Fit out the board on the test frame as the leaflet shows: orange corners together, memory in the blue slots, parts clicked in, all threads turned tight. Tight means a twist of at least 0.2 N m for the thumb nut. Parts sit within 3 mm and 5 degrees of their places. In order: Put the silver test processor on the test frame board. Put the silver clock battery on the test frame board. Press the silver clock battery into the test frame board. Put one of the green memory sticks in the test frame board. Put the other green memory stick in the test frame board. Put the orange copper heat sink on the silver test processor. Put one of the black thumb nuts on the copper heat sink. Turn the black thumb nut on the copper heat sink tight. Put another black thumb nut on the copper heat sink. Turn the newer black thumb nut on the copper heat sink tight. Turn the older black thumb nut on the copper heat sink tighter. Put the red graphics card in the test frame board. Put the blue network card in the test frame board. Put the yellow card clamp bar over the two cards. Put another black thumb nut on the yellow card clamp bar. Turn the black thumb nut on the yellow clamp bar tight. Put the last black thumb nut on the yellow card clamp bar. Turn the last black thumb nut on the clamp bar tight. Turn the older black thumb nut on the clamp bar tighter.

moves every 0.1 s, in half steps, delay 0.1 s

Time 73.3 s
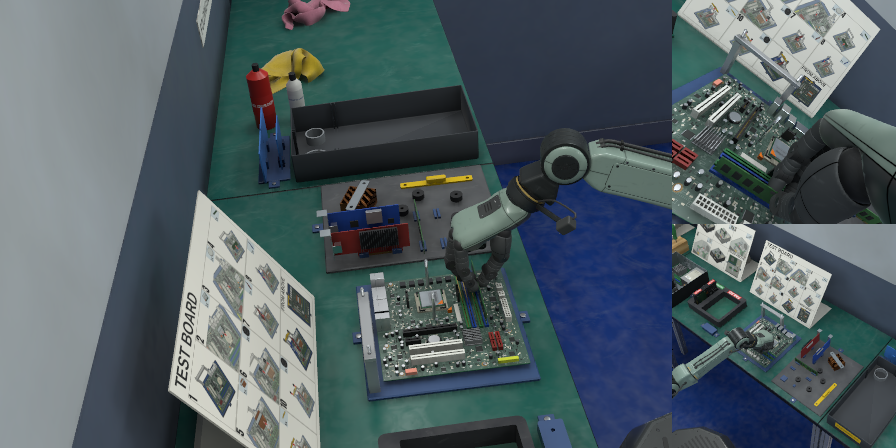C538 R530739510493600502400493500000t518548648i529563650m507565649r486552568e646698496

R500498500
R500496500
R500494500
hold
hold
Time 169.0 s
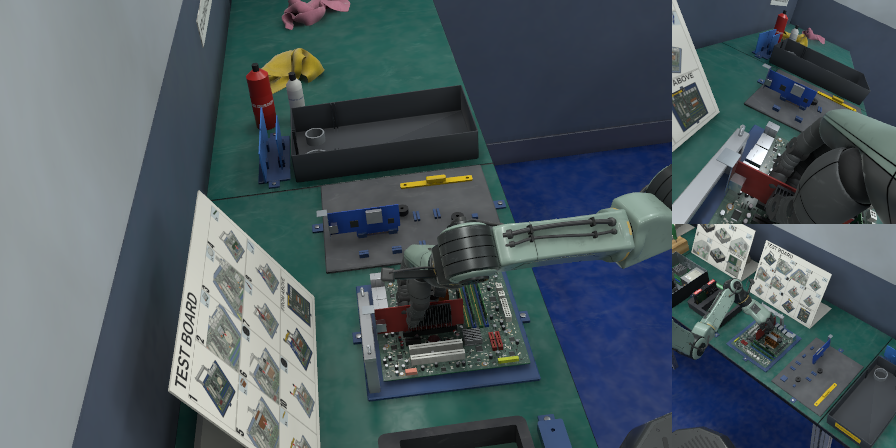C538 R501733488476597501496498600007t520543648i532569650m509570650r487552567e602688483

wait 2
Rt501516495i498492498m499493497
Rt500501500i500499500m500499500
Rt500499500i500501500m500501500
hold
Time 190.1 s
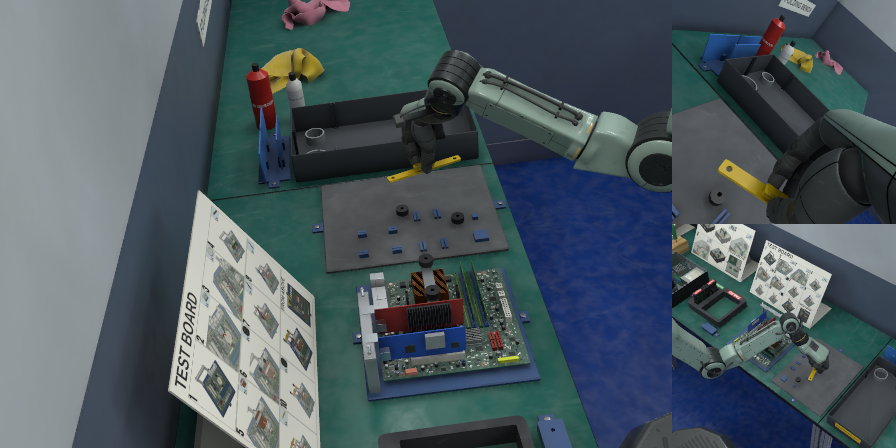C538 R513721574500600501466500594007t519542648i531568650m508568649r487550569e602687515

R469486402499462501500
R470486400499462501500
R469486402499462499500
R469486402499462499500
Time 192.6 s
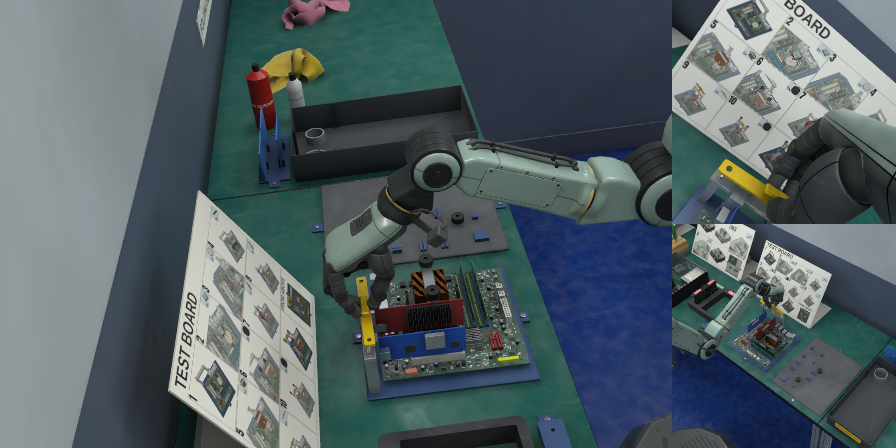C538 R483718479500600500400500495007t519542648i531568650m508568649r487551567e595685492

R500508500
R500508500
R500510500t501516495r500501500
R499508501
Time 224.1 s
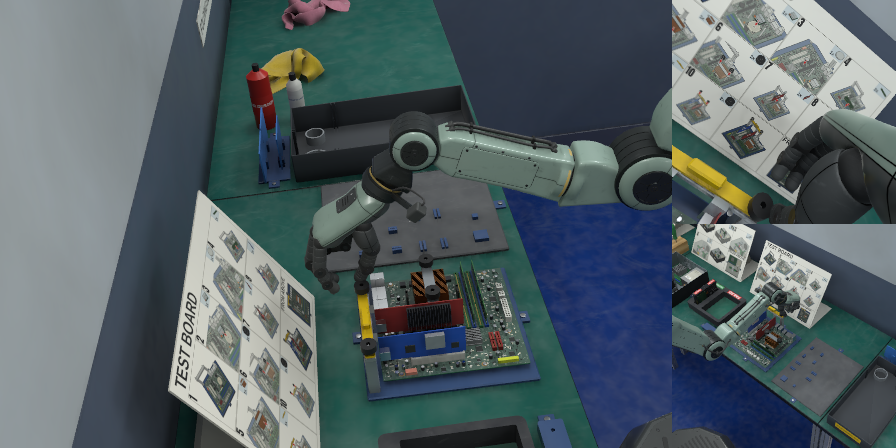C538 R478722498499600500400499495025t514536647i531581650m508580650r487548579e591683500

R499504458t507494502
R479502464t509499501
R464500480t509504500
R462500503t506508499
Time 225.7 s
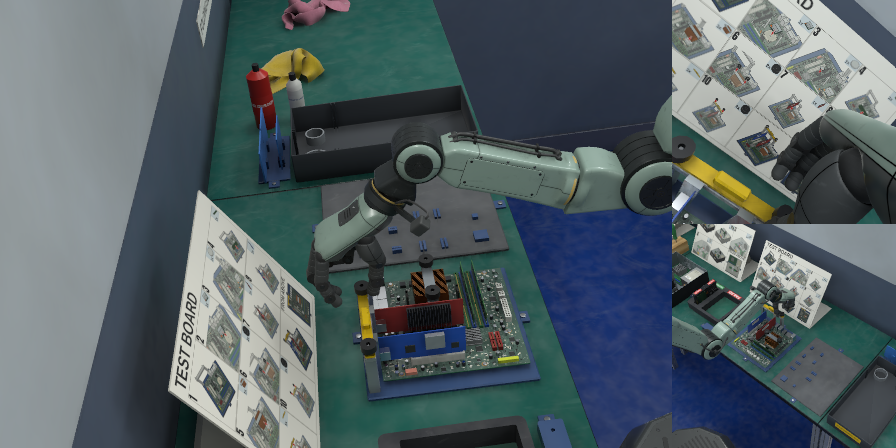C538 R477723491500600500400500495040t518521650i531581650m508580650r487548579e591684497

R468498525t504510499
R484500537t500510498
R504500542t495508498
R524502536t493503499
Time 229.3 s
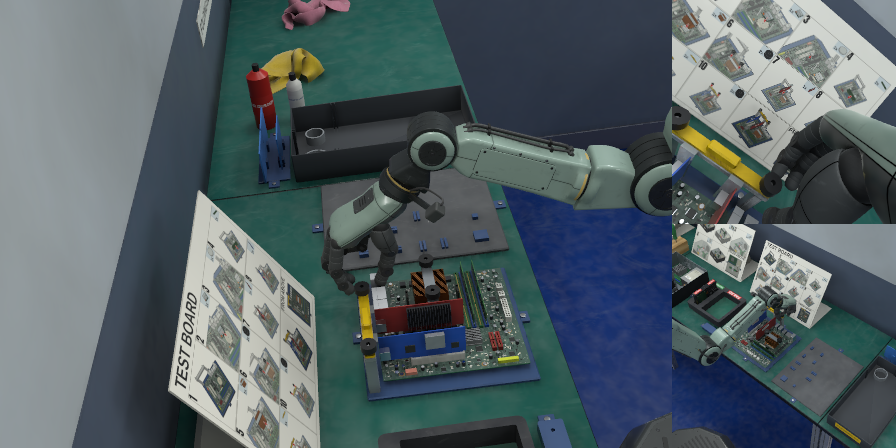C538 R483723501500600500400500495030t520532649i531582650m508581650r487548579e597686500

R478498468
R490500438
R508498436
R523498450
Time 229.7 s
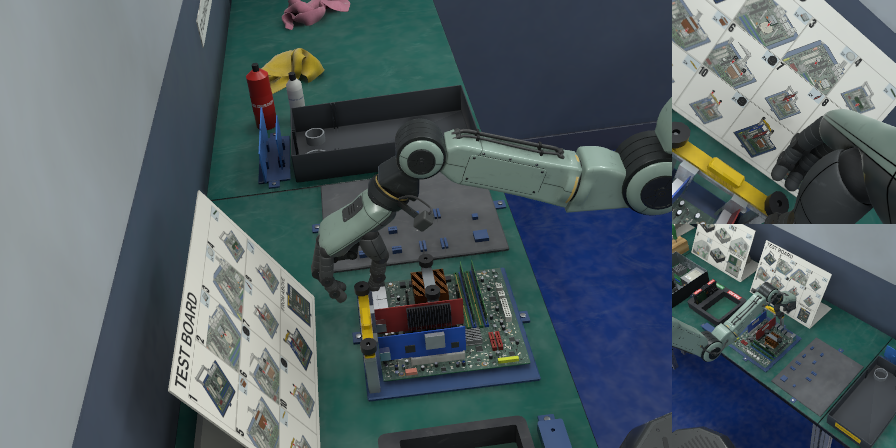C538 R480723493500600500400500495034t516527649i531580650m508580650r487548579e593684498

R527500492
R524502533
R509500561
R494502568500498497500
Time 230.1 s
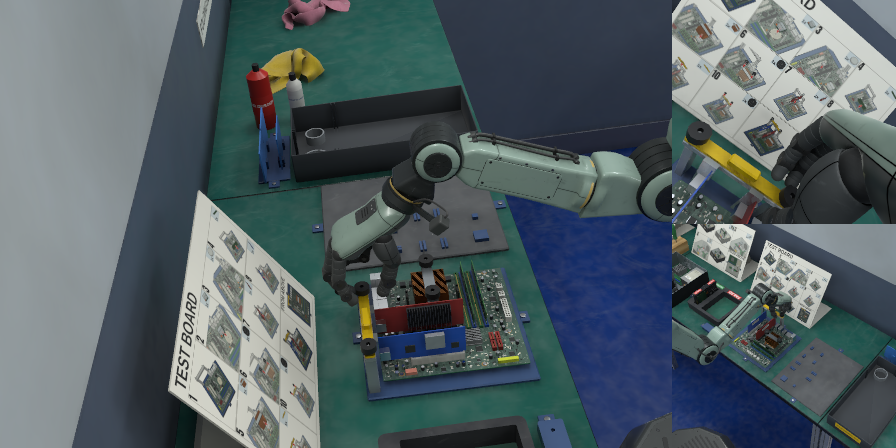C538 R484723493499600500400499495031t519532649i531580650m509584651r487548579e598687497

R479500546500484500500
R472500512500472500500i500497499
R476500470500466500500
R490500444500464500500
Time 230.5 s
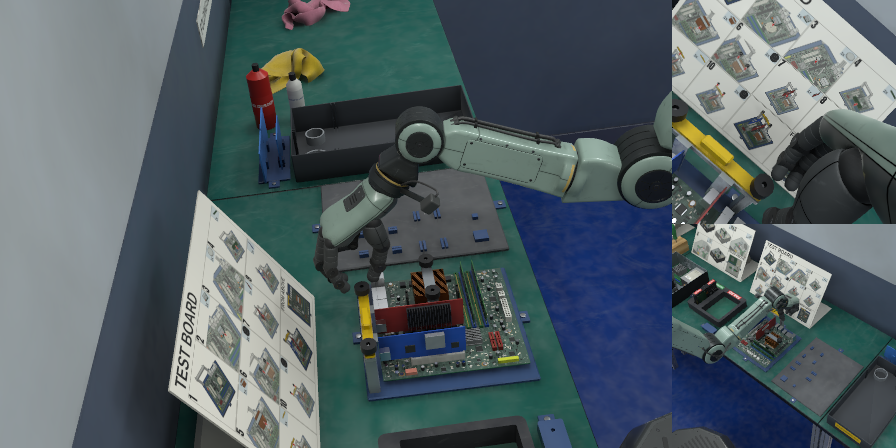C538 R480723500500600500402500480029t519532649i531580650m509580650r487548579e593684502

R509498464500464500500
R520496497499460501500
R514496508499448501500t506505500
R504500507500436500500t502502500
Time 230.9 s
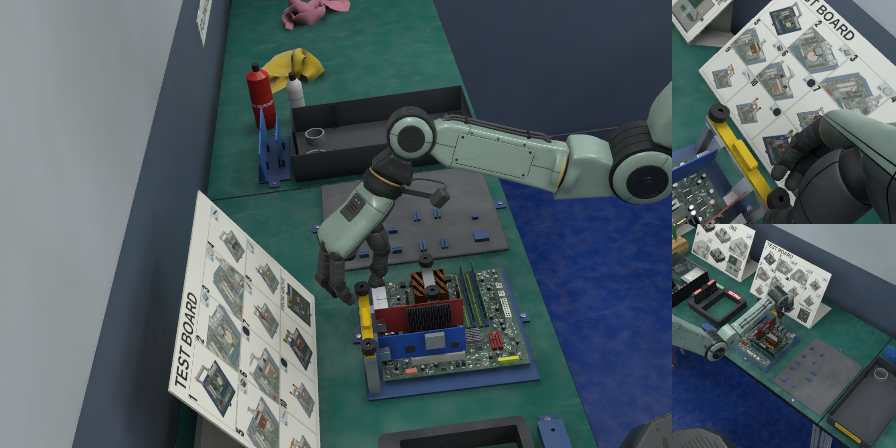C538 R482723495500600500413500451030t519531649i531580650m509580650r487548579e590682503

R499500504499430499500
R499500501499430499500t499500500
R500498500499432499500
R501498501500438500500
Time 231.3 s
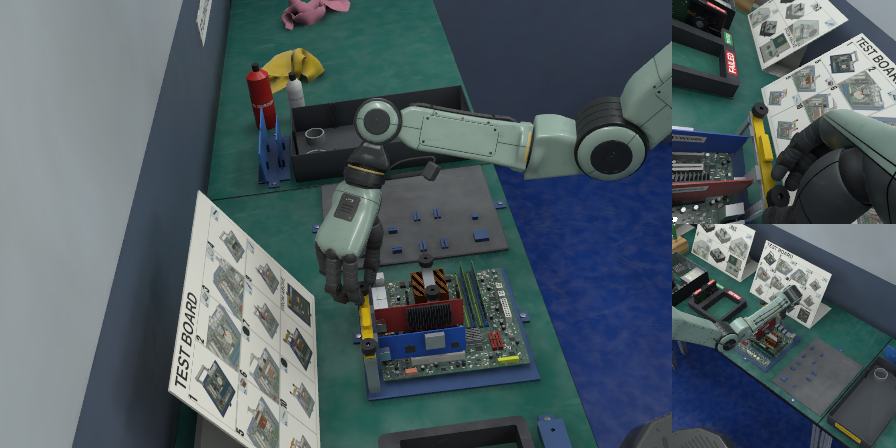C538 R482723495499600500449500414029t520532649i531580650m509580650r487548579e579674508

R500498503500448500500
R499498501500458497500
R499498501500462497500
R500500500500462500500
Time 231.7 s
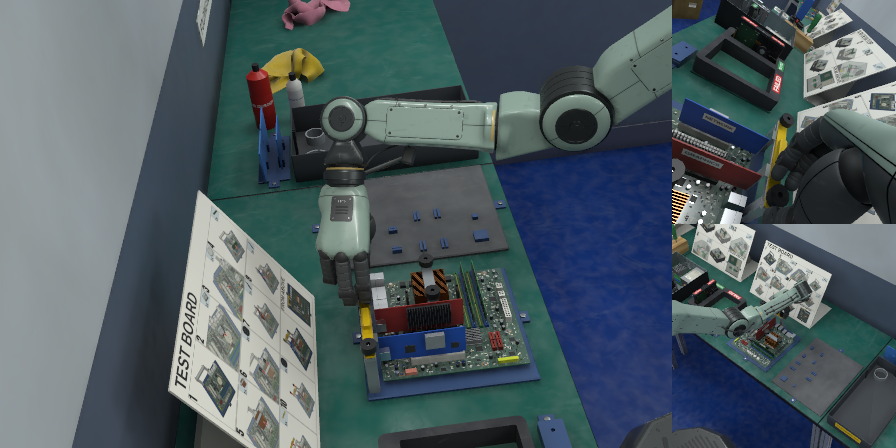C538 R482723495500600500485500401029t520532649i531580650m509580650r487548579e567661511

R500500500500466500500
R500498500500480500500
hold
hold
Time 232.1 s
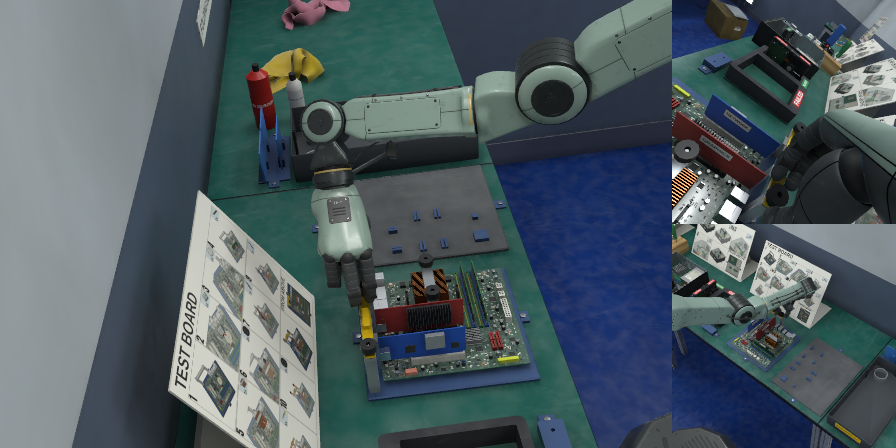C538 R482723495500600500506500400029t520532649i531580650m509580650r487548579e558649511

hold
hold
Rt500502500i500498500m500497500
Rt500505500i500495500m500494500
Rt500505500
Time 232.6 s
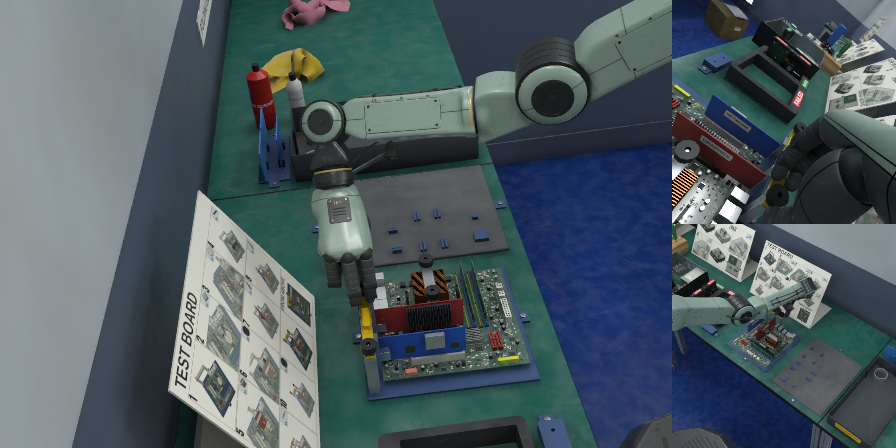C538 R482723495500600500505500400027t520533649i531579650m508579650r487548579e558649511

Rt500505500i500495500m500494500
Rt500499500i500495500m500494500
Rt500499500i500495500m500494500
Rt500502499i500499500m500498499
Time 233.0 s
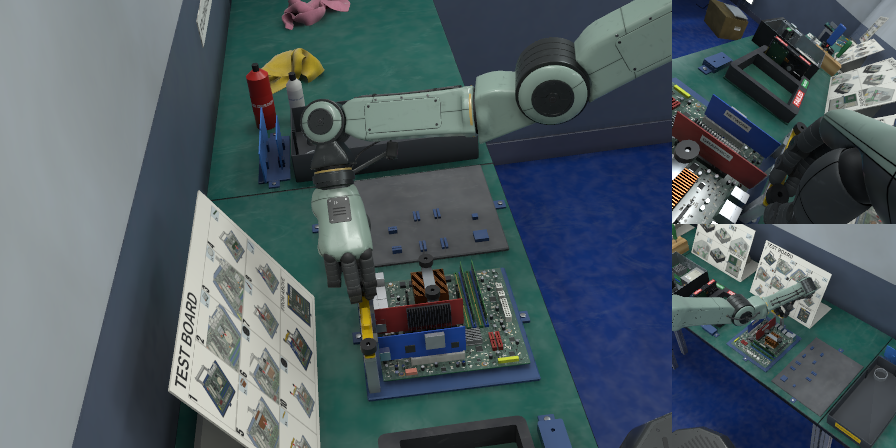C538 R482723495500600500505500400018t520536649i531573650m509572651r487548579e558649511

Rt501515496i499495498m499494497r500500499
R501500501t502527491i498491496m499490494r500500496
Rt503534488i497486495m499486493
R500500500500504500500t503528490i498488496m499488494r500500496
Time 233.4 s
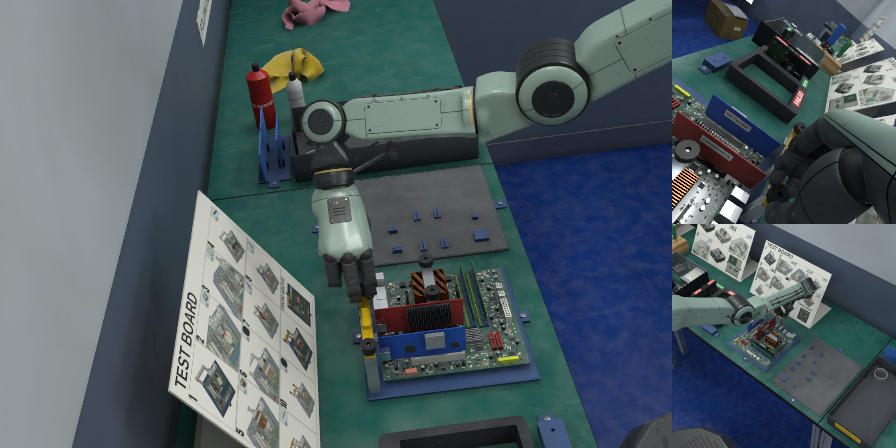C538 R482723496500600500505500400014t520538648i531572649m508570650r487548577e558650511

R501500499500518500500t502521493i498491497m499490496r500500497
R501500499500532500500i498490497r500500497
R501498499500538500500t503523492i498490496m500490495r500500497
R500500497500538500500t505526491i498488496m500488494r500501497
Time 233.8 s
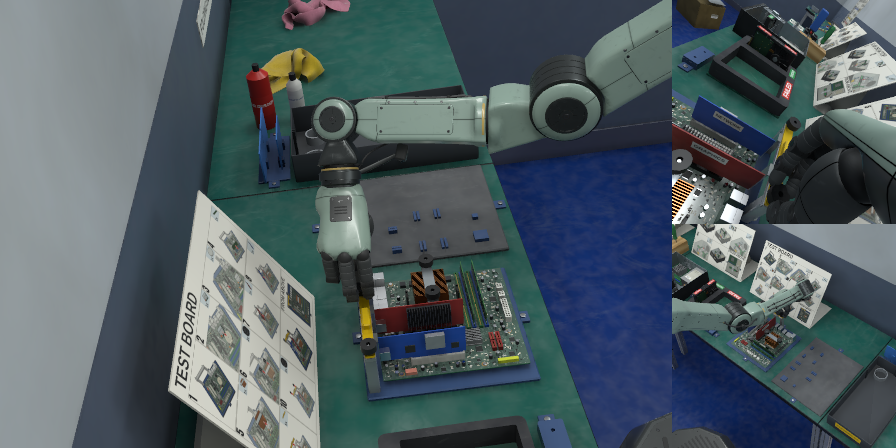C538 R482723496500600500489500401013t518539648i531572650m508571650r487548573e563657511

R499500499500536500500t505524492i498490496r500501497
R499498499500532500500t505526491i497489496r500501497
R500498497500526500500t506529489i497488495m499486493
R500498497500522500500t506531488i497487495r500501498
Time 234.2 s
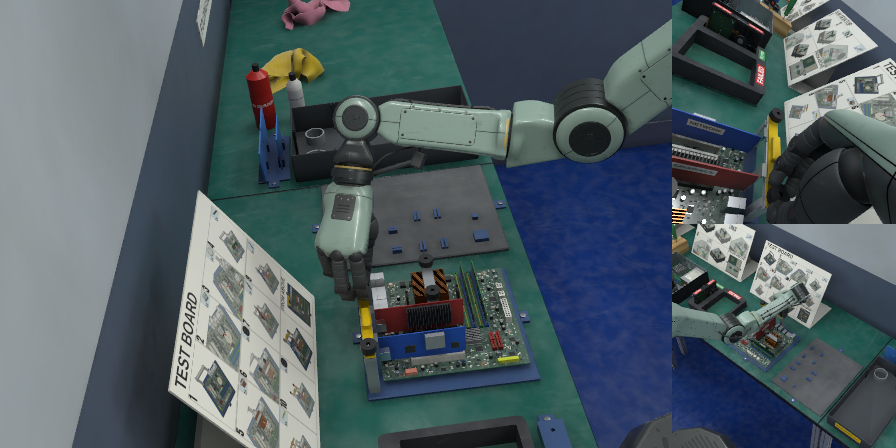C538 R482723496500600500464500407013t518539648i531571649m508571650r487549569e572667510

R499498499501522501500r500502499
R499498499501524501500
R499498499500524500500
R499498499499522501500
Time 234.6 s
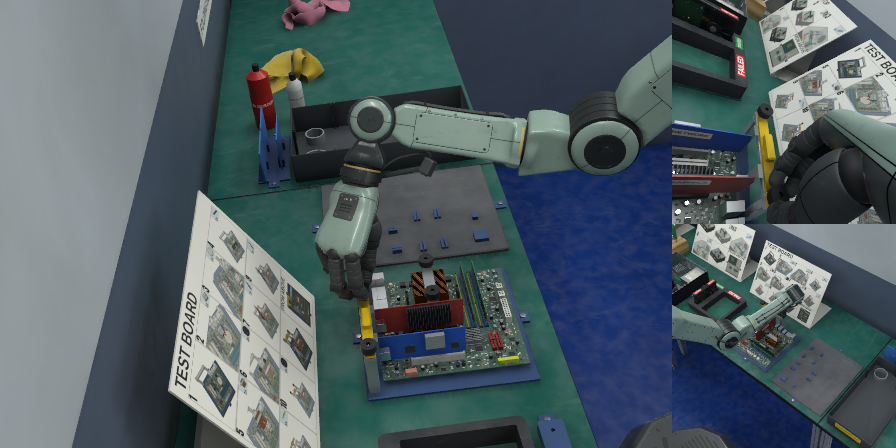C538 R482723496500600500448500415013t517539648i531571649m509571650r487551568e577672509

R499498499499522501500
R499498499500536500500t508531488r499500499
R500500500500492500500
hold
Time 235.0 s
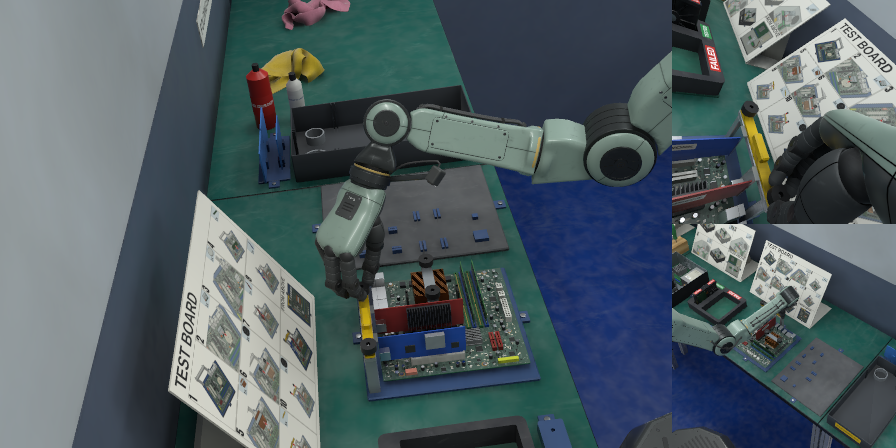C538 R482723496500600500434500425013t517539648i531571649m509571650r486551567e582677507

hold
hold
hold
Rt503517495i498492498m499492497
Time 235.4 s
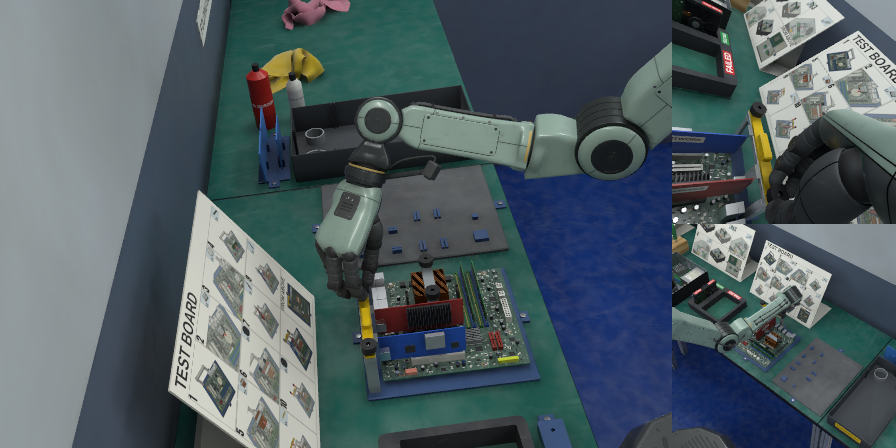C538 R482723496500600499442500418013t520539648i531572649m509570649r486551567e579674508

Rt500502500i500499500m500499500
Rt500499500i500501500m500501500
hold
Rt501500499i500501499m500501499
Rt501500500i500501500
Rt501497500i500505500m500505500
Rt501494500i500508500m500509500r500498505
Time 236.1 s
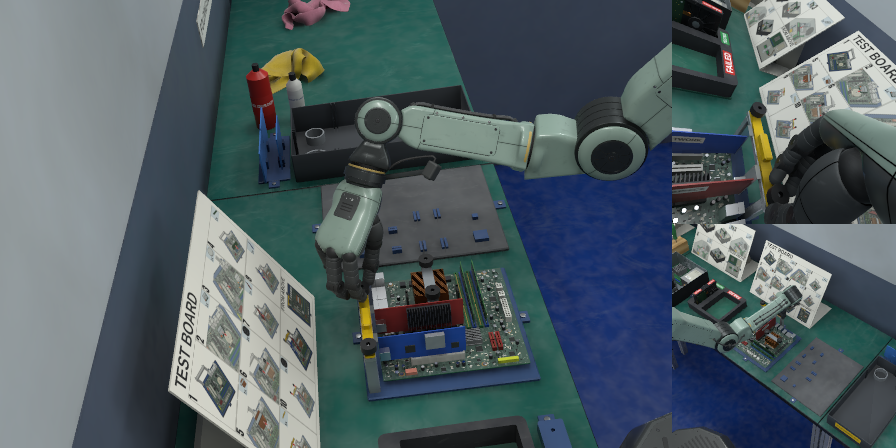C538 R482723496500600499442500418018t519536649i531574649m508573649r486551567e579674508

Rt500495500m500510500r501499506
Rt500498500i500503500m500504500r500500508
Rr500499507
Rr500499506
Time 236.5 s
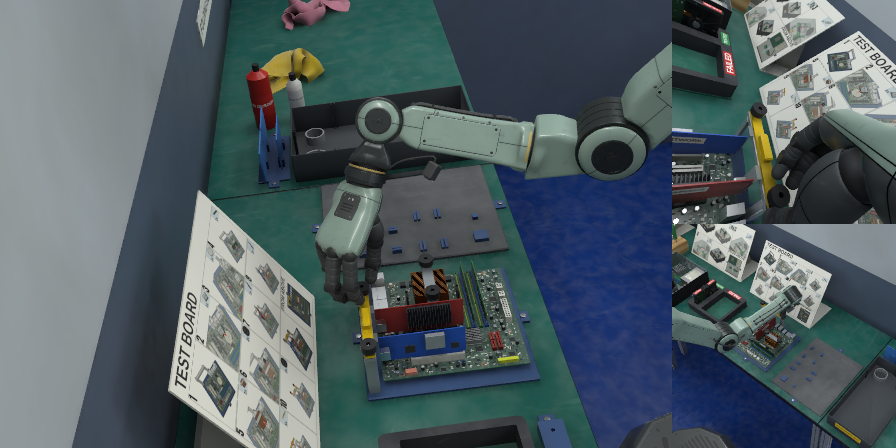C538 R482723495500600499442500418031t520531649i531581649m508582649r486550574e579674508

Rr501498504
hold
hold
R500500500500470500500
R500500500500442500500
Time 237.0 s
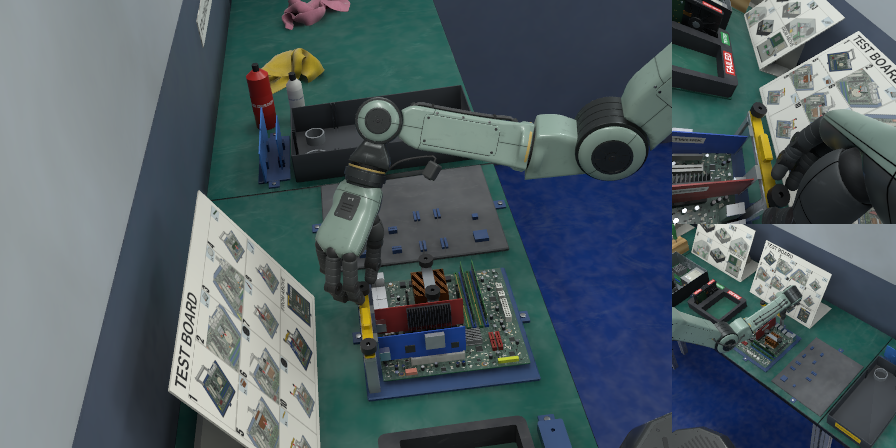C538 R482723496500600499442500418030t520532649i531581649m508581649r487548579e579674508

R497498500500440500500
R500498500500448500500
R500496500500454500500
R500498500500466500500
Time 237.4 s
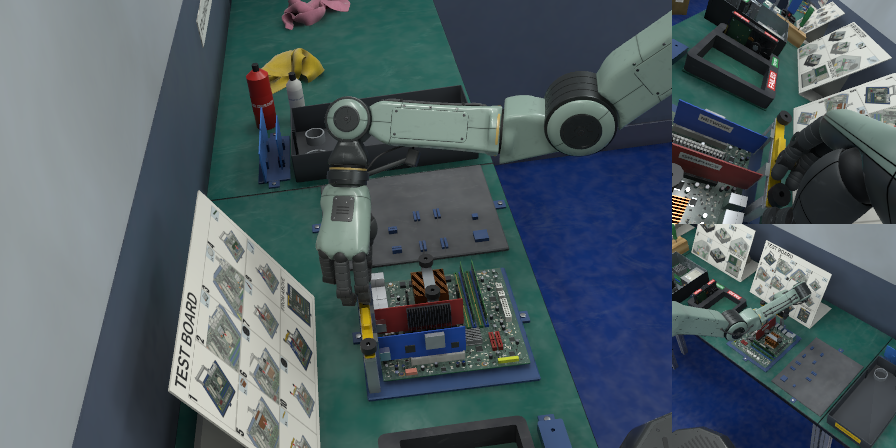C538 R482723496500600500481500402030t520532649i531581649m508581649r487548579e567662511

R500498500500484500500
hold
hold
hold
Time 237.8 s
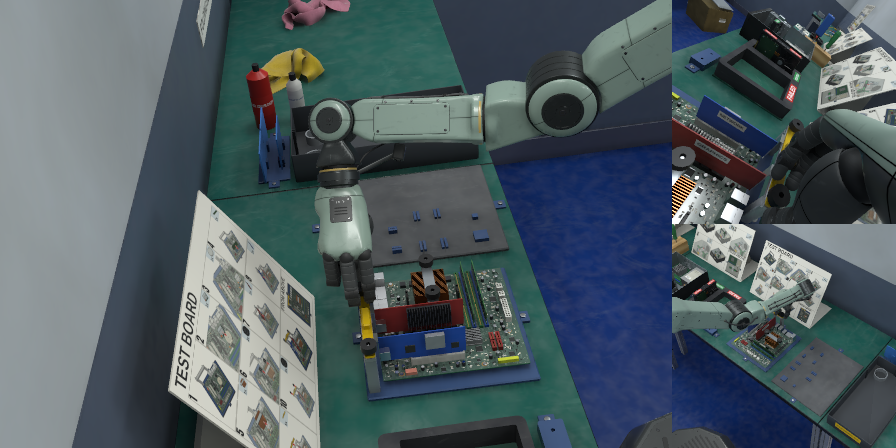C538 R482723496500600500496500400030t520532649i531581649m508581649r487548579e562655511

hold
Rt500503500i499498500m500497500
Rt500505500i499496500m500496500
hold
Rt499504500i500497500m500496500
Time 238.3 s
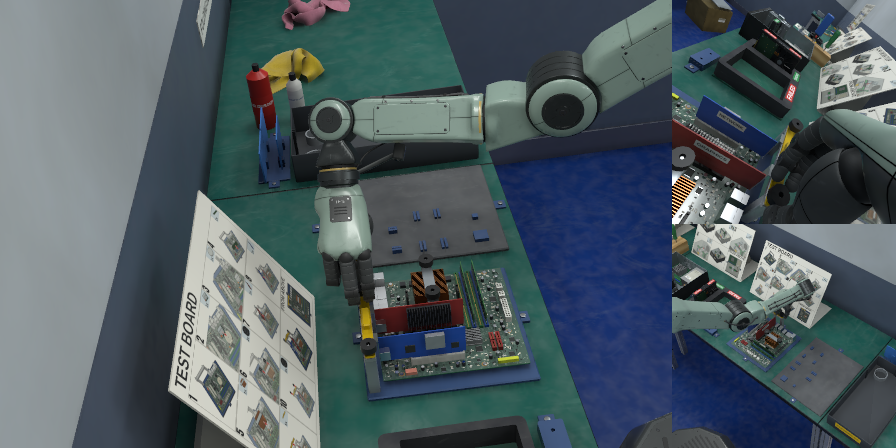C538 R482723496500600500496500400024t520535649i530578650m508578649r487548579e562655511

Rt499504500i500497500m500496500
Rt500499500i500497501m500496501
Ri500496501m500496501
Ri500495500m500501500
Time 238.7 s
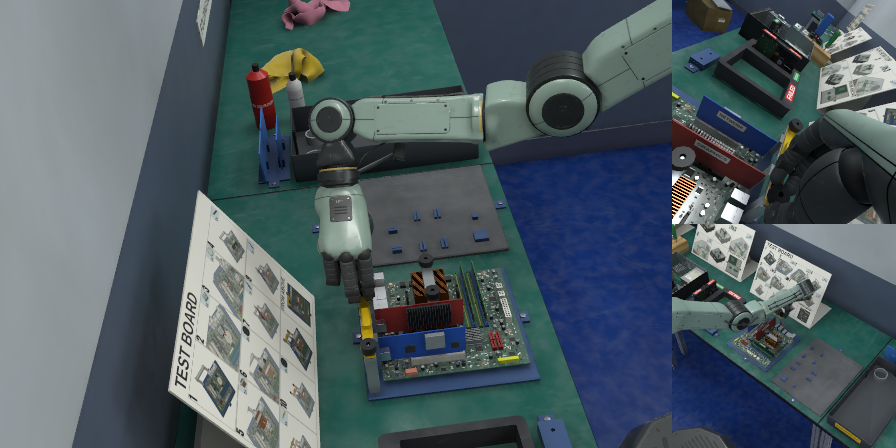C538 R482723496500600500496500400019t520536649i530575650m508574650r487548579e562655511

Rt500508498i500497498m500497498
Rt501520495i499493497m499492496r500501497
Rt503529490i498488495m499487494r500500496
Rt502522493i498490497m499490496
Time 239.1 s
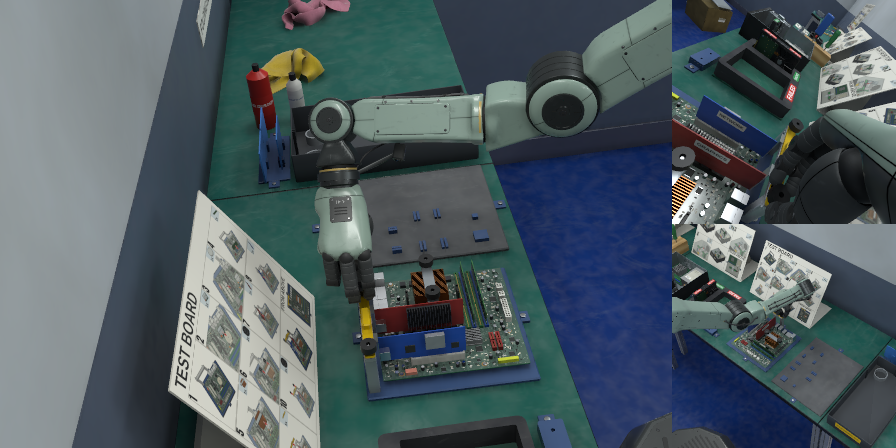C538 R482723496500600500496500400015t519538648i531573650m508572649r487549578e562655511

R499500499500510500500r500500497
R500498497500530500500t503523492i498488496m500489495r500500497
R500498497500544500500t504527490i498486495m500488494r500500497
R499500499499548501500t505530489i498485495m499486494r500500497
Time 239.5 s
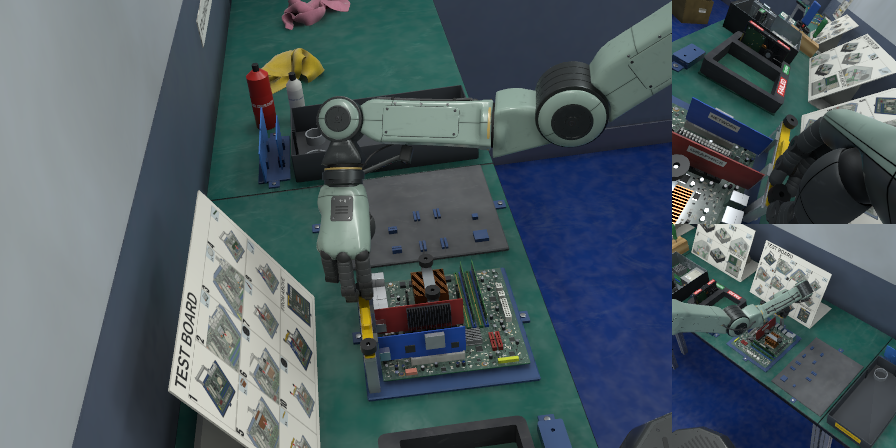C538 R482723496500600500482500402014t518539648i531572650m508572649r487549574e565660511

R500500500499552501500i497486495r500501497
R499500499500562500500t506530489r500501497
R499500499500570500500t507530488m500485493r500501497
R499500499500574500500
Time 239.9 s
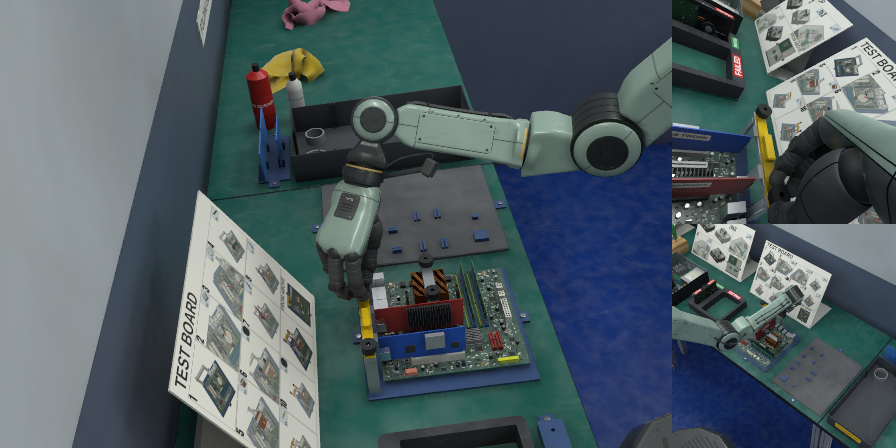C538 R482723496500600499442500419014t516539648i530572650m507572649r487549570e578673509

R497500500501572501500t508530488r499501498
R499500499501570501500
R500500500500568500500
R500500500500566500500t510531488m498485493r500501500
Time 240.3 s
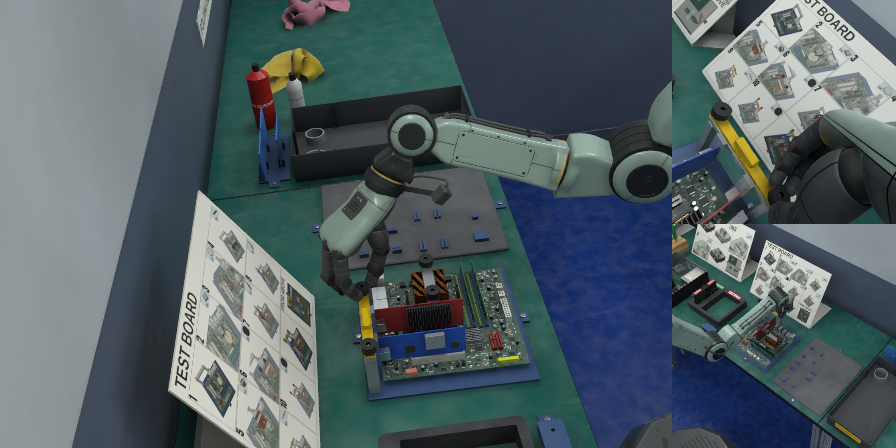C538 R482723495500600499408500460014t515539648i530571649m509573649r486551568e590683503

R499500501501566501500
R499500501503566500500
R499500501501566499500t512531488
R499500501500566500500
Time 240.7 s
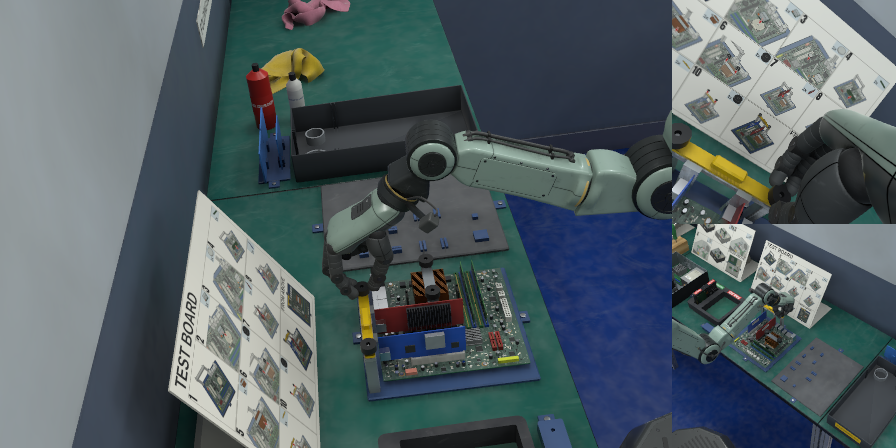C538 R482723495500600499400500509014t515539648i530571649m508573650r486551568e596686498

R499500501500566500500
R499500501501568499500
R499500501501570499500
R499500501501570499500
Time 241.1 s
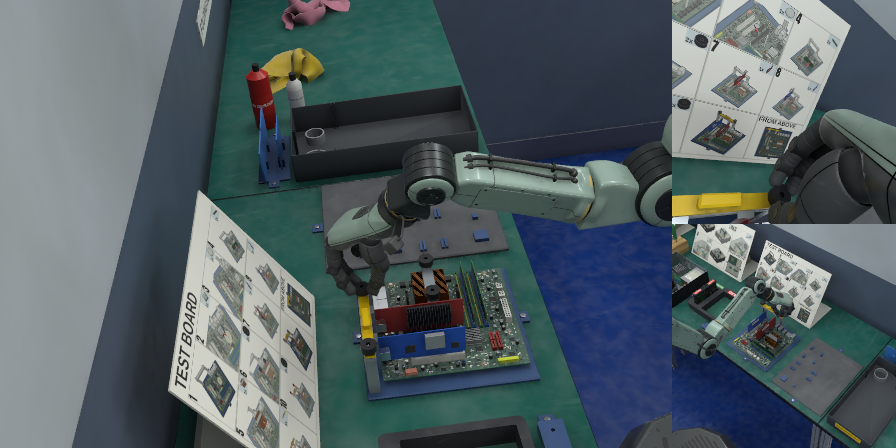C538 R482723495499600499417500556014t516539648i530571649m508573650r486551568e594685492

R499498501501558499500t513531488
R500498503501540499500
R500498503501530499500
R502498504501528499500
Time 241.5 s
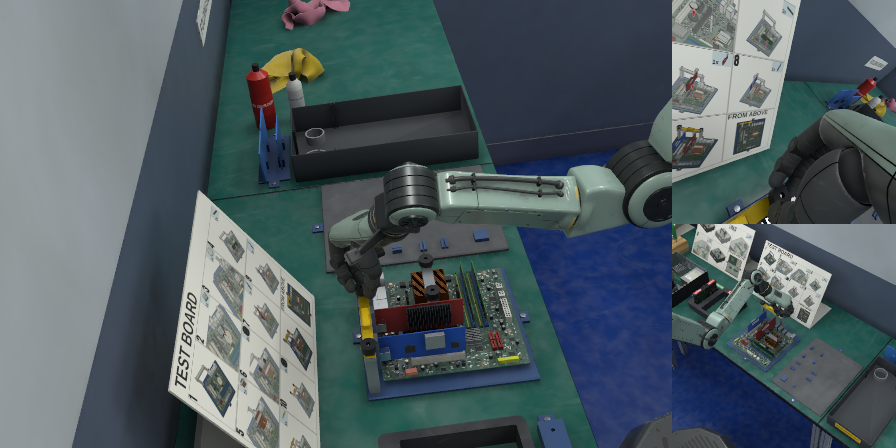C538 R482723495499600500444500583012t516539648i530570649m508572649r486551568e588681487

R501498501500494500500t514531488i498490496m499484493
hold
hold
hold
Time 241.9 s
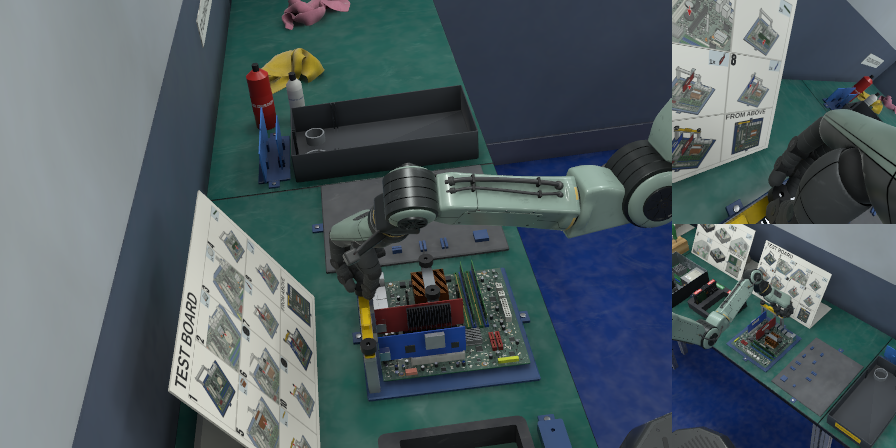C538 R482723495499600500443499582012t519540648i531570649m507572649r486551568e587680487

hold
Rt507520493i498492497m500490495
Rt502505499i500498499m500497499
Rt500499500i500501500m500501500
hold
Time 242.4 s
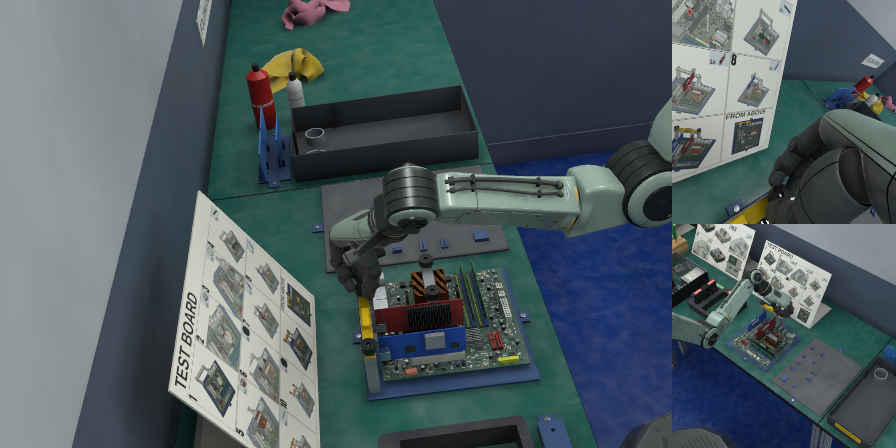C538 R482723495499600500443500582013t519539648i531571649m508572650r486551568e587680487

Rt501500500i500501500m500501500
Rt501500500i500501500
Rt501498500i500504500m500504500
Rt501495499i500508500m500507499r500498504
Rt501494500i499508501m500506500r500497507
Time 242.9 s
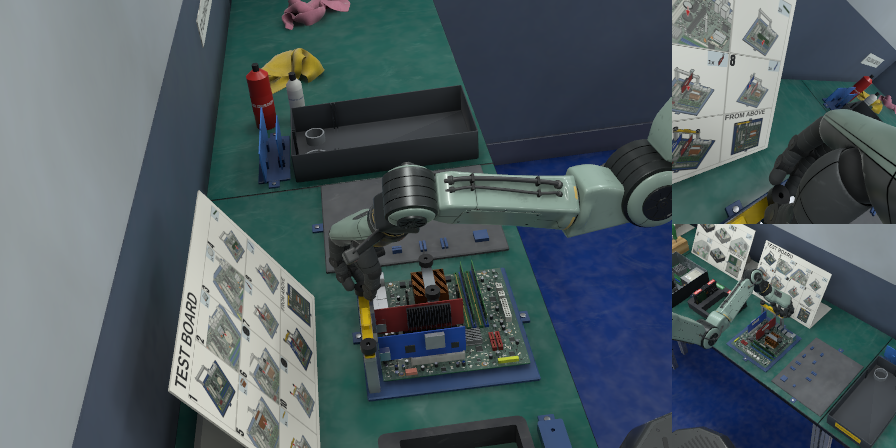C538 R482722495499600500444500583020t519535649i531574649m508576650r486551568e587680487

Rt500497500i499505501r500497508
Rr500499507
Rt500501500m501500500r500500505
Ri500499500
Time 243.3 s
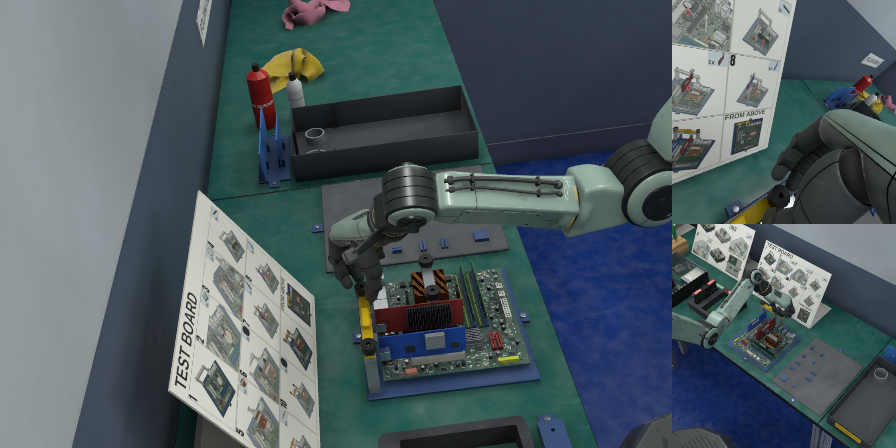C538 R482723495499600500444500583030t519531649i530581650m508581650r486548577e587680487

Rr500500502
hold
R500494500
R500476500
R500454497500496500500
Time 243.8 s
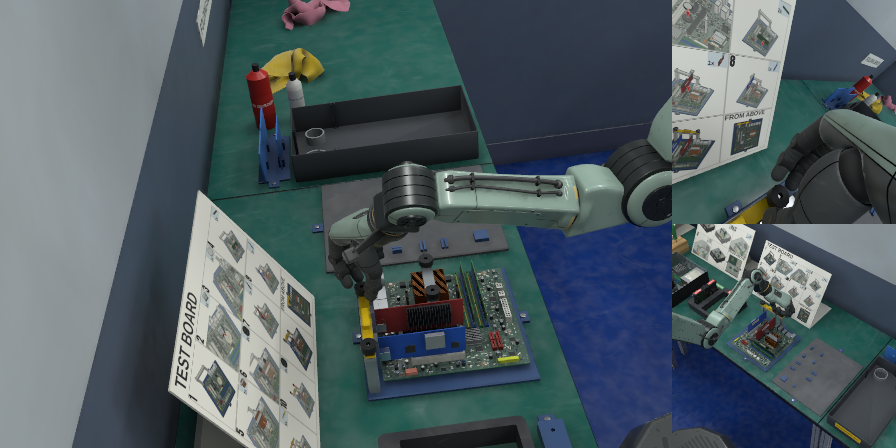C538 R482721495499600500443500583029t520532649i530580650m509580650r486548580e587680487

R501440490500484500500
R501442479500472500500
R503466467499458499500
R503490459499446499500
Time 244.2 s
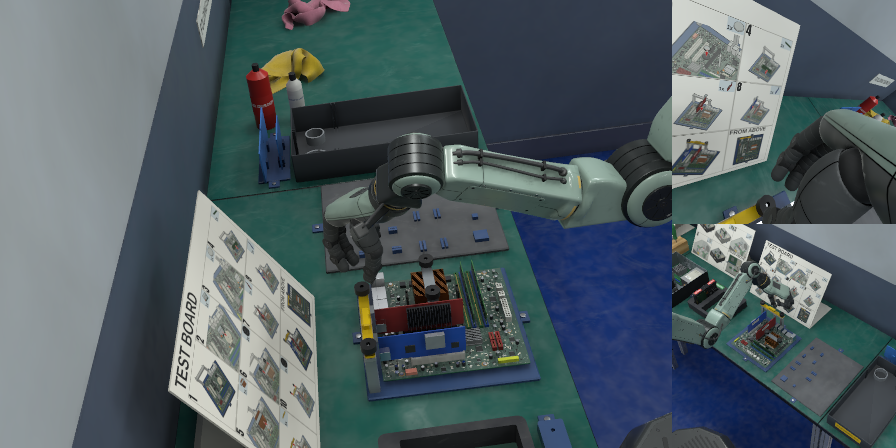C538 R482710492499600500431499573029t520532649i530580650m509580650r486548580e587680487

R502506458500442500500
R502510458500442500500
R503512456499442499500
R502510458499442499500
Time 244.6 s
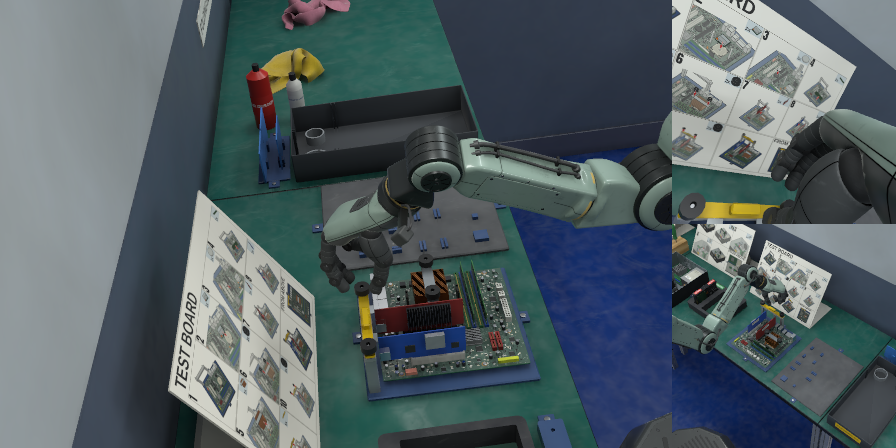C538 R483711482500600500407500536029t520532649i530580650m509580650r486548580e592683488

R502510458499442501500
R503510456499444501500
R503512456497444500500
R502516458499444499500
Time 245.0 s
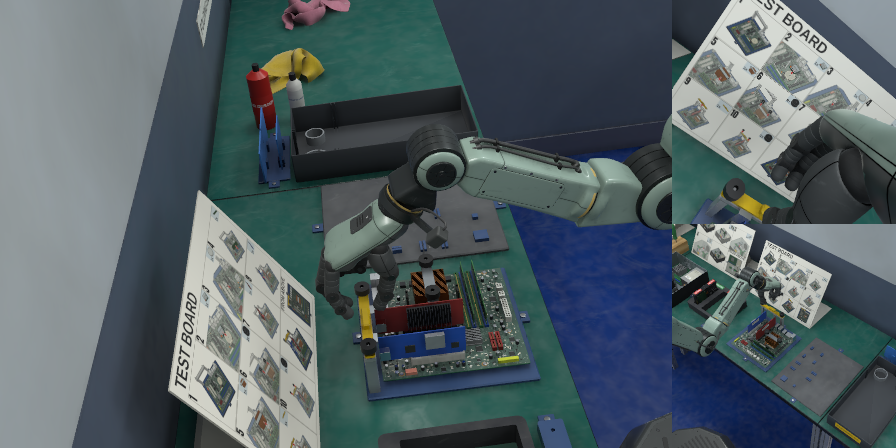C538 R483713473500600500400500493029t520532649i530580650m509580650r486548580e593684489

R502524460499446499500
R502532466497454500500
R501540476497470500500
R501538487499484501500
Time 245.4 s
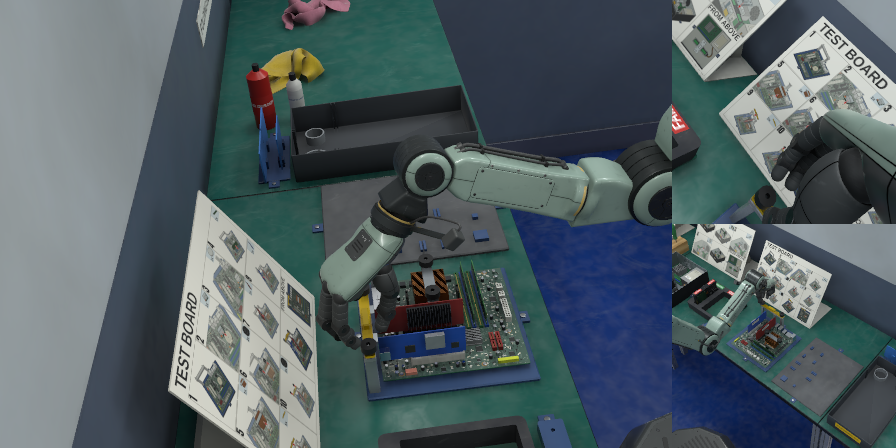C538 R483718465500600500409500458029t520532649i530580650m509580650r486548580e591683491

R501522496
hold
hold
Ri500499500
Rt500504500i500495500m500496500
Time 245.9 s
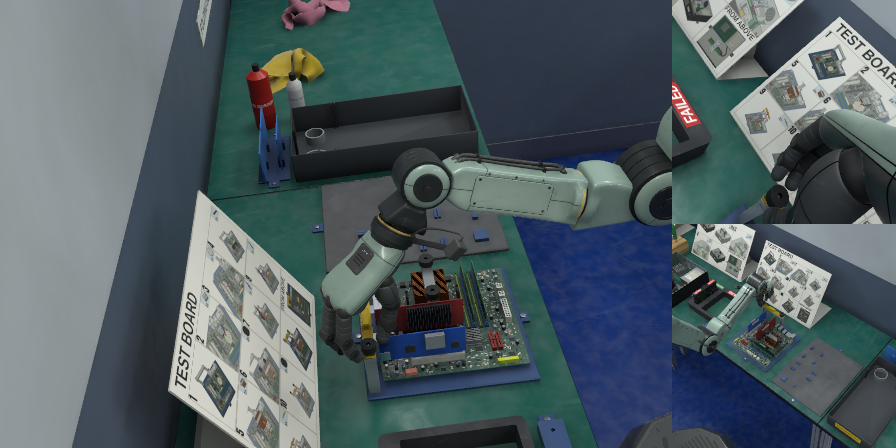C538 R483722464500600500411500454029t520532649i530580650m509580650r486548580e592683491

Ri500494500m500495500
Rt500504500i500494500
Rt500499500i500494500m500495500
Ri500494500m500495500
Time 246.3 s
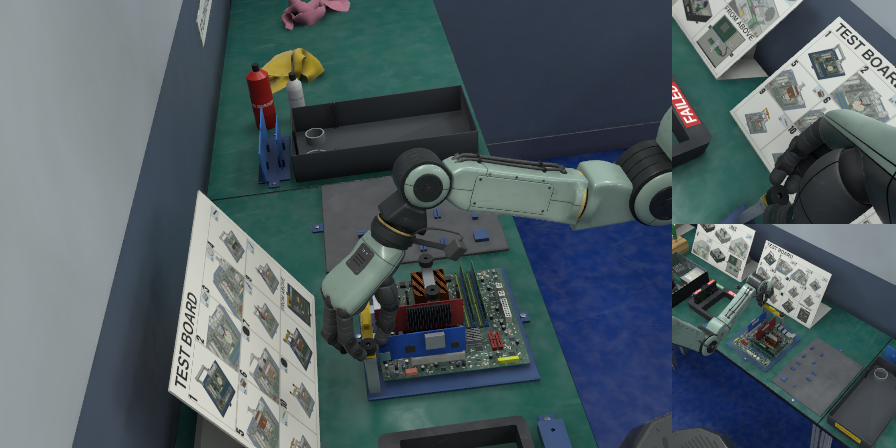C538 R483722464500600500411500454021t520535649i531574650m509576650r486548580e592684491

Ri500499499m500495500
Ri500500499m500495500
Rt500503500i500496499m500499500
R501500501t501515497i499489498m499494497r500501498
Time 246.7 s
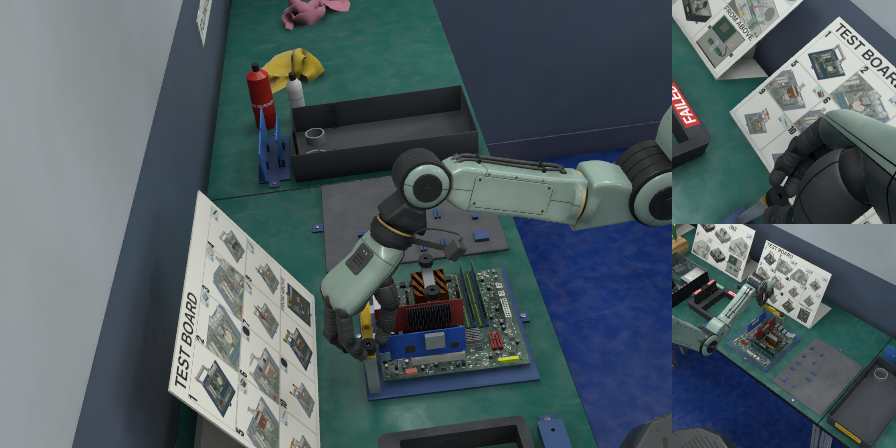C538 R483722463500600500411500454019t519533649i531573650m509571650r486548580e592683491

Rt502525492i498485495m499490494r500500496
Rt503531488i496482493m499485492
Rm499486493r500500496
R500500500500520500500t504526491i497484494m499487494r500500497
